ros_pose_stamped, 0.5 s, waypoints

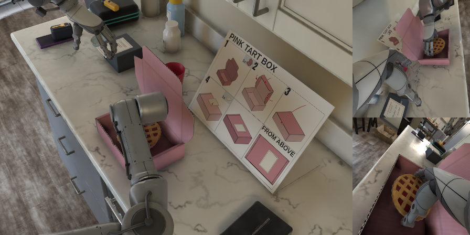R 671 -12 44, -2 -3 -100, 29 96 -4, 104, tips 8 -15 130, 26 129 126, 7 128 126, -11 125 125. L 691 253 202, 0 0 -100, -57 82 0, 104, tips 9 10 133, 25 -112 135, 6 -113 135, -11 -113 131. Base. Camera 237 -742 976, 44 55 -71, 78 -62 0
right_pose: {position: {x: 0.6705, y: -0.0120, z: 0.0440}, orientation: {x: -0.147, y: -0.989, z: 0.018, w: 0.006}}
right_gripper: {position: 0.1037}
right_thumb: {thumb_x: 0.0083, thumb_y: -0.0150, thumb_z: 0.1296}
right_index: {index_x: 0.0258, index_y: 0.1291, index_z: 0.1255}
right_middle: {middle_x: 0.0072, middle_y: 0.1276, middle_z: 0.1264}
right_ring: {ring_x: -0.0108, ring_y: 0.1255, ring_z: 0.1247}
left_pose: {position: {x: 0.6912, y: 0.2532, z: 0.2022}, orientation: {x: 0.301, y: -0.954, z: 0.001, w: 0.001}}
left_gripper: {position: 0.1037}
left_thumb: {thumb_x: 0.0088, thumb_y: 0.0099, thumb_z: 0.1331}
left_index: {index_x: 0.0249, index_y: -0.1125, index_z: 0.1348}
left_middle: {middle_x: 0.0065, middle_y: -0.1126, middle_z: 0.1353}
left_ring: {ring_x: -0.0114, ring_y: -0.1133, ring_z: 0.1313}
base: {forward: 0.0000, left: 0.0000, turn_left: 0.000}

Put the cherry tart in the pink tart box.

right_pose: {position: {x: 0.6700, y: -0.0114, z: 0.0185}, orientation: {x: -0.147, y: -0.989, z: 0.017, w: 0.000}}
right_thumb: {thumb_x: 0.0043, thumb_y: 0.0170, thumb_z: 0.1326}
right_index: {index_x: 0.0218, index_y: 0.1060, index_z: 0.1336}
right_middle: {middle_x: 0.0075, middle_y: 0.1205, middle_z: 0.1277}
right_ring: {ring_x: -0.0078, ring_y: 0.1095, ring_z: 0.1297}
left_pose: {position: {x: 0.6906, y: 0.2531, z: 0.2026}, orientation: {x: 0.301, y: -0.954, z: 0.000, w: 0.001}}
